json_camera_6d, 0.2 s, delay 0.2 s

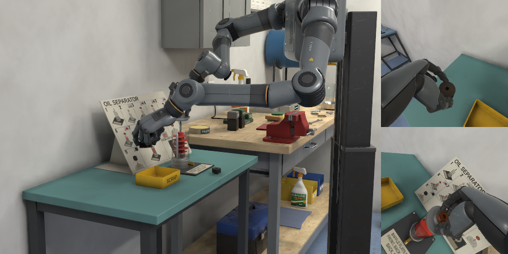R -39 -56 1950, 0 99 17, -99 -2 12, 28, tips 16 23 123, 25 69 125, 6 66 124, -13 42 56. L -139 48 1613, -21 77 60, 86 -15 48, 21, tips 16 -22 123, 26 -73 125, 6 -45 63, -14 -43 56. Base. Camera 502, 0 -98 -17
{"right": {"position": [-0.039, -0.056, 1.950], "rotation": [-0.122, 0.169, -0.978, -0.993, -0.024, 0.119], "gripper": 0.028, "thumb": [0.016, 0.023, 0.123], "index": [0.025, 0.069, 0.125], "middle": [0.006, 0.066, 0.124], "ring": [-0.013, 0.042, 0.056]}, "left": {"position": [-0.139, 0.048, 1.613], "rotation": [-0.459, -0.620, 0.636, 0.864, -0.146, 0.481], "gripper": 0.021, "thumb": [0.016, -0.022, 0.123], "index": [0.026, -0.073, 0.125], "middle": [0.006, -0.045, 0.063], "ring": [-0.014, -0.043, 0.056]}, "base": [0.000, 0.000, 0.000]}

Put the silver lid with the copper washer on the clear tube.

{"right": {"position": [-0.038, -0.047, 1.951], "rotation": [-0.121, 0.169, -0.978, -0.993, -0.024, 0.119], "gripper": 0.013, "thumb": [0.019, 0.042, 0.119], "index": [0.025, 0.059, 0.123], "middle": [0.006, 0.059, 0.122], "ring": [-0.013, 0.042, 0.056]}, "left": {"position": [-0.139, 0.048, 1.613], "rotation": [-0.459, -0.620, 0.636, 0.864, -0.146, 0.481], "gripper": 0.006, "thumb": [0.020, -0.034, 0.121], "index": [0.025, -0.059, 0.122], "middle": [0.006, -0.045, 0.063], "ring": [-0.013, -0.043, 0.056]}, "base": [0.000, 0.000, 0.000]}
